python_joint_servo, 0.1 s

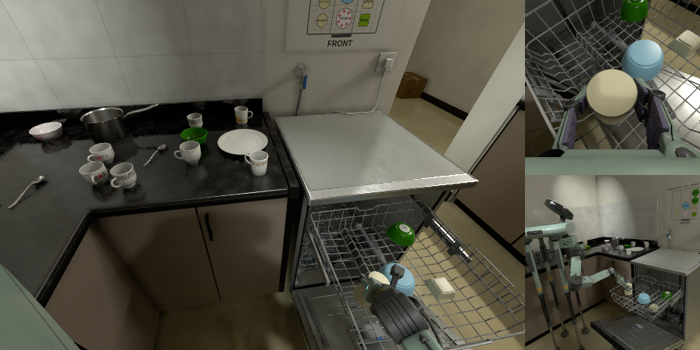R joints 92 71 -114 135 29 -57 -121, 671 -75 671, 66 8 -75, 0 -99 -10, 65. Torso joints 601. Base. Head 32 39. Camera 229 45 1342, 66 41 -63, 52 -85 0
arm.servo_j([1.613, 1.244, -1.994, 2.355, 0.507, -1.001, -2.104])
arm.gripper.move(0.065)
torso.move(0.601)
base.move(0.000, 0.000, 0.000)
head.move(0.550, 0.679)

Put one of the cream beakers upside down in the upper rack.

arm.servo_j([1.619, 1.206, -2.049, 2.312, 0.448, -0.968, -2.109])
arm.gripper.move(0.062)
